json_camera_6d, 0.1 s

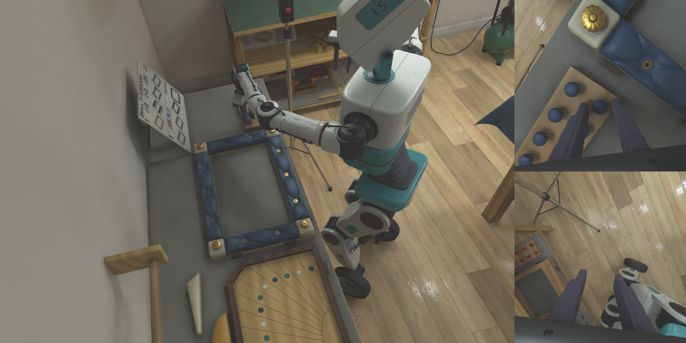R 380 -461 1727, 10 64 76, 92 24 -32, 44. L -37 -236 1757, 10 64 76, -54 68 -50, 38. Base. Camera 1242, -10 -64 -76
{"right": {"position": [0.380, -0.461, 1.727], "rotation": [0.387, -0.731, 0.562, 0.917, 0.242, -0.316], "gripper": 0.044}, "left": {"position": [-0.037, -0.236, 1.757], "rotation": [0.834, 0.361, -0.416, -0.541, 0.679, -0.496], "gripper": 0.038}, "base": [0.000, 0.000, 0.000]}

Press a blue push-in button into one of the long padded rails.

{"right": {"position": [0.380, -0.461, 1.727], "rotation": [0.387, -0.731, 0.562, 0.917, 0.242, -0.316], "gripper": 0.044}, "left": {"position": [-0.036, -0.234, 1.759], "rotation": [0.835, 0.362, -0.415, -0.541, 0.679, -0.496], "gripper": 0.038}, "base": [0.000, 0.000, 0.000]}
